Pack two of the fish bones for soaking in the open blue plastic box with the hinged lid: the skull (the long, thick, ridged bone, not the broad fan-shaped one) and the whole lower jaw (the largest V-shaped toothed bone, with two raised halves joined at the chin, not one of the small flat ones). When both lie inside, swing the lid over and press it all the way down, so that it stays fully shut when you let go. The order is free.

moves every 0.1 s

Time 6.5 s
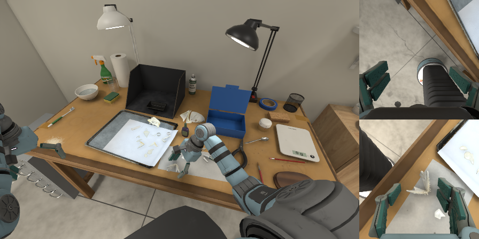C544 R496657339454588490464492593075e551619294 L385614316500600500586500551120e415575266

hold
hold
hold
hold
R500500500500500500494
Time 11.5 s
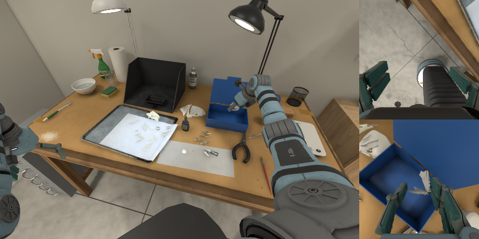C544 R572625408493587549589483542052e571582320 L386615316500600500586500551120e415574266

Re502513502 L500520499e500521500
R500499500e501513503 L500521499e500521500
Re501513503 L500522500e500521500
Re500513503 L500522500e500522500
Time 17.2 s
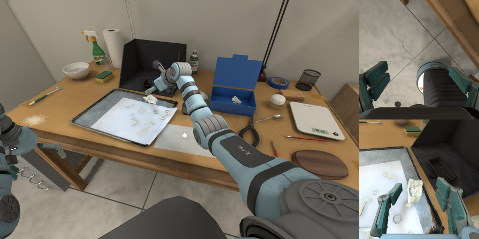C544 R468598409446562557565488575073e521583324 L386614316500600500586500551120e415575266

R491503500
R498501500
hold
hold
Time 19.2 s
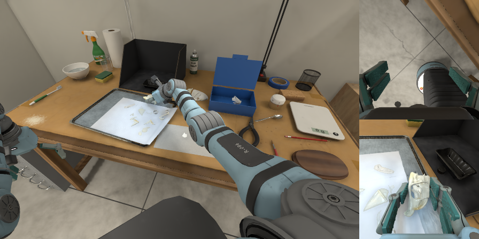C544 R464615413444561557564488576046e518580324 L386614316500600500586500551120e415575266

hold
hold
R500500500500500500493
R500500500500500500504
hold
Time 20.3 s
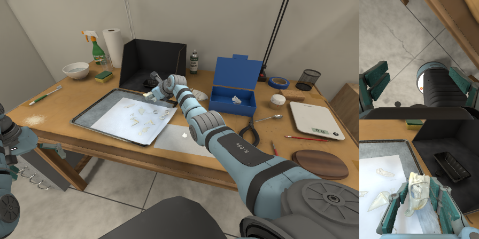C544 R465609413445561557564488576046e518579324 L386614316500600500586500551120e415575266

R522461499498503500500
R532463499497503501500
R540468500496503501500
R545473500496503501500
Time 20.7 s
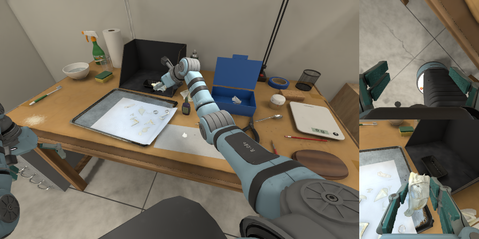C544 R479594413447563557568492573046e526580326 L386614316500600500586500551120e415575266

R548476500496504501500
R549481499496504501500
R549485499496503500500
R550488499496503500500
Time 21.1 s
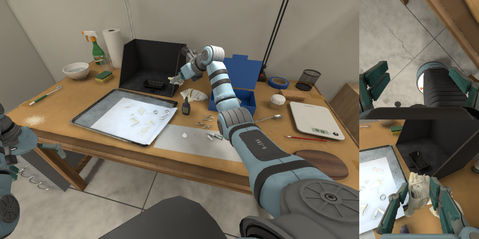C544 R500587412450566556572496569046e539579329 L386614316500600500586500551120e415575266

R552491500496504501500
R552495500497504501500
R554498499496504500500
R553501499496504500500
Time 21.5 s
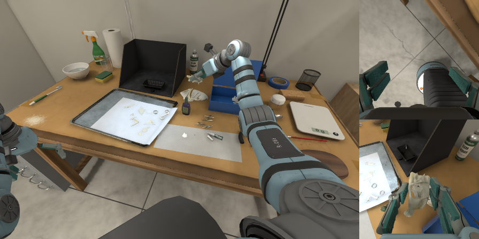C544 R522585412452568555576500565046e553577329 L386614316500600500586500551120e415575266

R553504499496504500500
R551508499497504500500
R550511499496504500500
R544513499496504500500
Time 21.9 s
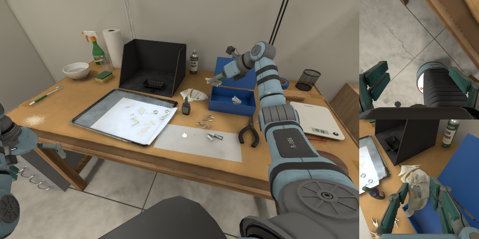C544 R544589412454570554579505561046e566574326 L385614316500600500586500551120e415575266

R538513499497504500500
R527511499498503500500
R517507499
R509504500
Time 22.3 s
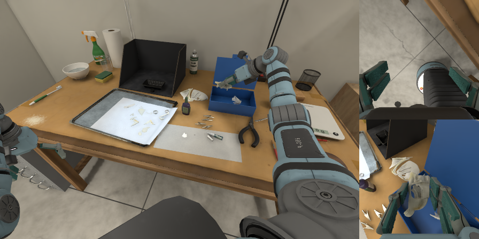C544 R554593411455571554581507558046e572572324 L385614316500600500586500551120e415575266

R503501500
hold
R499499500500501500500
hold
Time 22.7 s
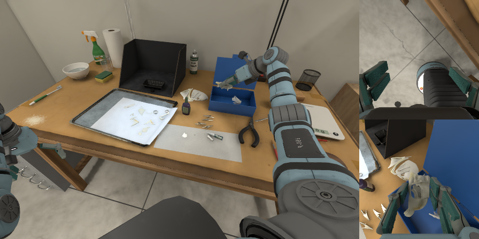C544 R554593411456572554581507558046e572572324 L386614316500600500586500551120e415575266

hold
R500512500
R501524500
R501532500499500500500
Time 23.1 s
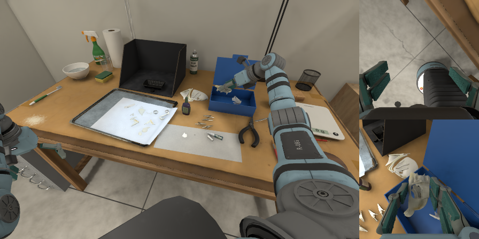C544 R555600412456572554581507558046e572574323 L386614316500600500586500551120e415575266

R501533500
R500530500
R500524499
R500518499
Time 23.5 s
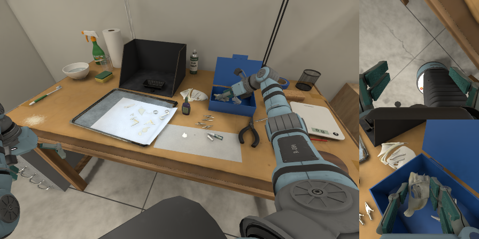C544 R555612412456572553581507558046e572579322 L386614316500600500586500551120e415575266

R500512499
hold
R500502500500500500513
hold
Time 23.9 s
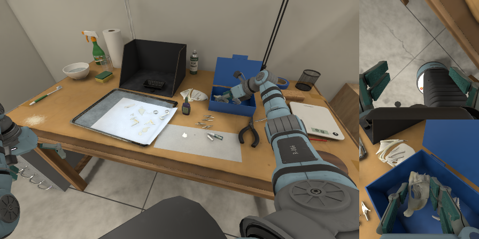C543 R555614412456572554581507558050e572580322 L386614316500600500586500551120e415575267

hold
hold
hold
R500499499
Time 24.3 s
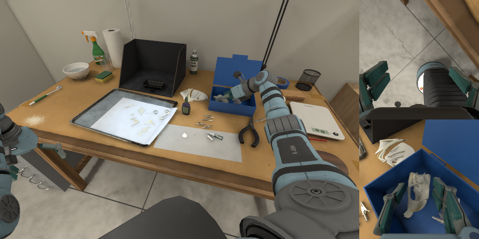C544 R554614412456572553581507558060e572580322 L386614316500600500586500551120e415575266

hold
hold
R500489500
R501476500500500499500
R502462500501498497500
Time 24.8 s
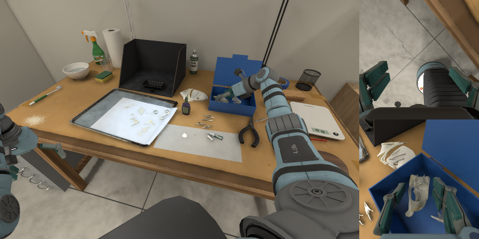C544 R555610412456572554581507558060e572579322 L385614316500600500586500551120e415575266

R504456500503497494500
R508458501505496490500
R512465502506494486500
R514471503506493485500
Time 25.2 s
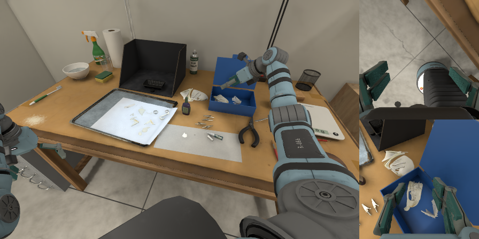C544 R558593412463574556578492562060e572572324 L386614316500600500586500551120e415575266

R516473504506494484505
R516476503507494484500
R517477503507494484508
R518480504507494484500
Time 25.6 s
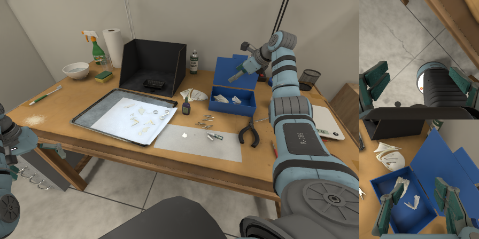C544 R565582413475576560567469567069e570566326 L386614316500600500586500551120e415575266

R519482504507494484505
R519484504507494484500
R519486504507494484505
R518489504507494484500
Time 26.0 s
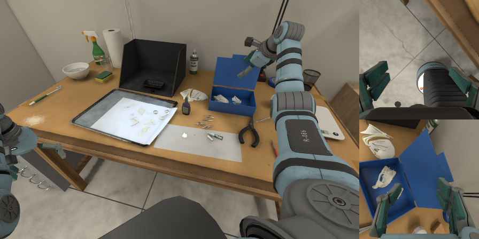C544 R573575415487574566551448569079e571563326 L386614316500600500586500551120e415575266

R518492503507494485503
R518495503507494485500
R518497503507494484500
R517499503507494484500
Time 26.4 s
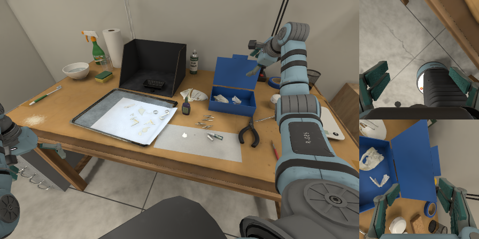C544 R581573416497569572530432566082e574565325 L385614316500600500586500551120e415575266

R515502503506494485500
R513504503506495487500
R511505502505496488500
R508504501504497491500
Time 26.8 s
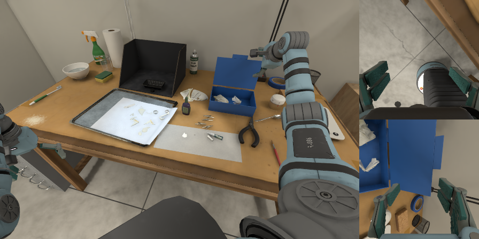C544 R587574418505562578510422562082e579569321 L385614316500600500586500551120e415575266

R505503501503497494500
R503501500
hold
hold
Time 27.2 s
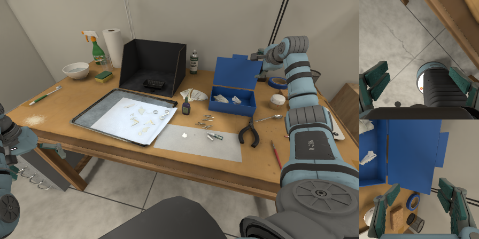C544 R588575418506560580504420560082e581570320 L385614316500600500586500551120e415575266

hold
R501505506
R502510513
R501513517500501500500
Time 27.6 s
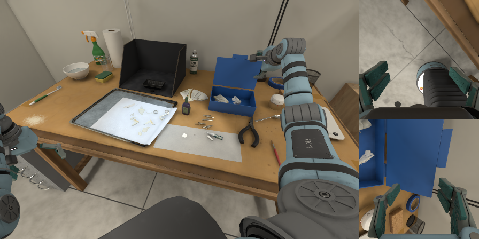C544 R589578422506560580504420560082e578570322 L385614316500600500586500551120e415575266

R501513518500501500500
R501511515
R500507509500501500500
R499504497499501500500
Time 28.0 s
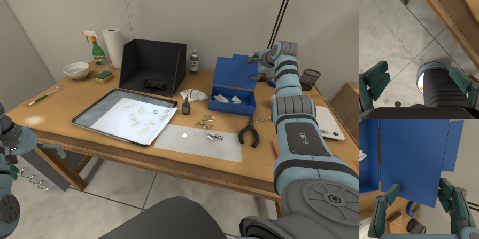C544 R589582427506561579505421561082e572566326 L386614316500600500586500551120e415575266

R496500485498500500492
R492496475497500500500
R487493469495500501470
R476495468493499501500
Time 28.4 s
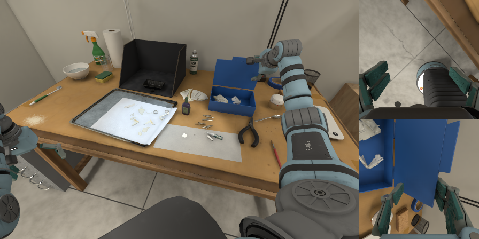C543 R585579416506564576506423564057e579572321 L385614316500600500586500551120e414575267

R467497470493499501473
R464503470493500500500
R463511469493499501494
R466518468493499502500
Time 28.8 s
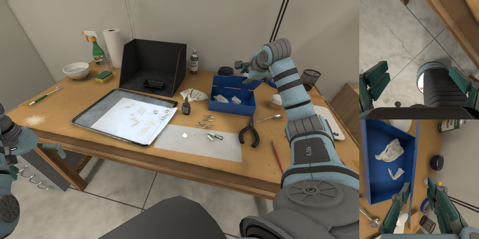C544 R570582403506570571506429570037e583576317 L386614316500600500586500551120e415575266

R469523467492499502493
R476528468492499501500
R483530471494499501500
R491528479496499501500
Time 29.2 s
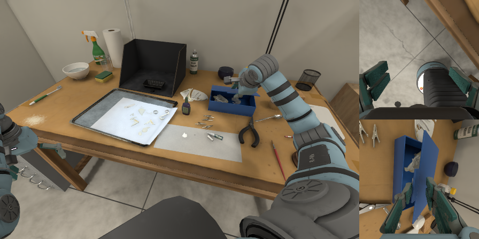C544 R560593390506575566506434575030e588579311 L386614316500600500586500551120e415575266

R496525486497500501500
R498519492
R499515495
R499514497
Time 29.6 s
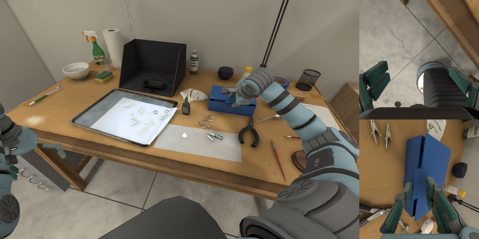C544 R560602387506576564507435576030e592579307 L386614316500600500586500551120e415575266

R499514498
R500514498
R500513498
R500512499
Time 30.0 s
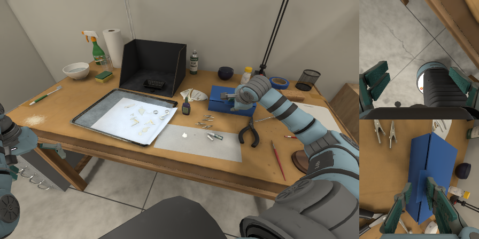C543 R560606387505576565506435576032e593581306 L386614316500600500586500551120e415575267

R500513499
hold
hold
hold
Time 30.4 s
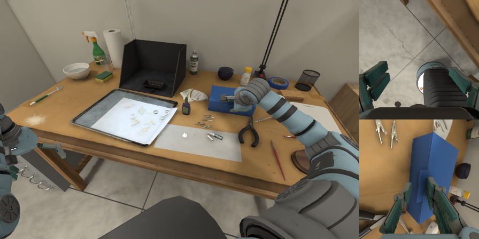C543 R560607387506575566506434575032e594581306 L386614316500600500586500551120e415575267

R501501500495499501500
R501493497494499501521
R501481491
R500470484498500500539
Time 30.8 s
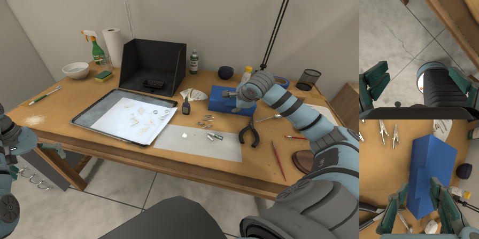C544 R559602384504578562506438578057e595577305 L385614315500600500586500551120e414575266

R499467484
R499471489500500500514
R500478494
R500485497
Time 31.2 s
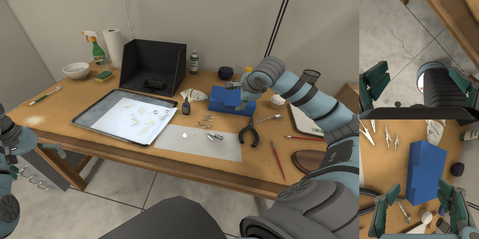C544 R559591380505578562506438578081e598567305 L386614316500600500586500551120e415575266

R500492499
hold
hold
hold
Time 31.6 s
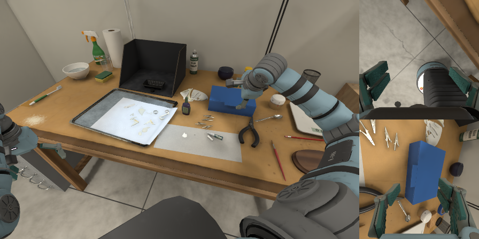C544 R559590380505578562506438578081e597567306 L386614316500600500586500551120e415575266

hold
hold
hold
hold
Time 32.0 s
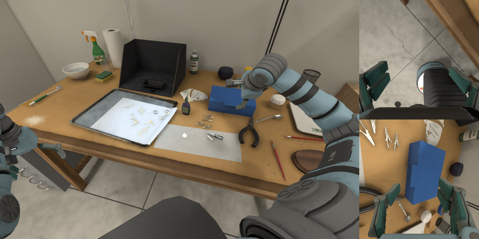C544 R559590380505578562506438578081e597567306 L386614316500600500586500551120e415575266

hold
hold
hold
hold
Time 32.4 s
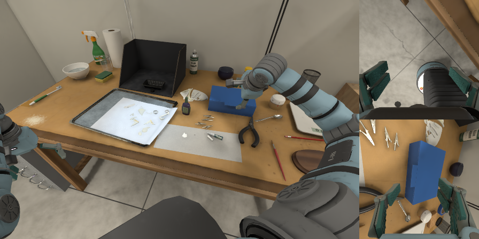C544 R559590380505578562506438578081e597567306 L386614316500600500586500551120e415575266

done
